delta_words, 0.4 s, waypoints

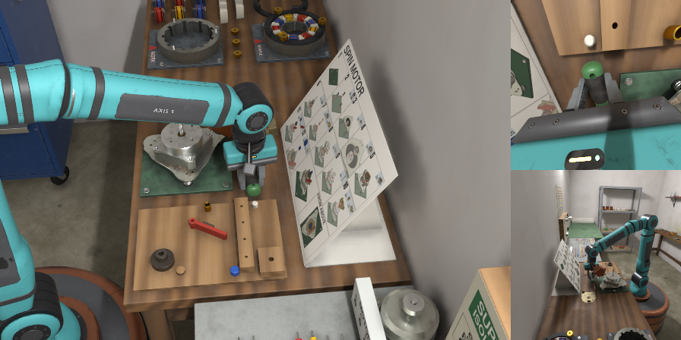R -23 981 894, 1 100 1, -98 1 -22, 32. Camera 1801, -1 73 69, 100 1 0

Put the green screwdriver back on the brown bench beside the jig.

R right 0 open 10
